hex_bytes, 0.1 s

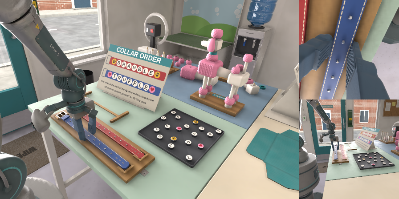R -234 523 606, 5 100 5, -66 7 -75, 27. Base. Camera 1370, 2 50 87, 100 -4 0

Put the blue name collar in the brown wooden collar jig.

8037F280A74A800802D18800800800
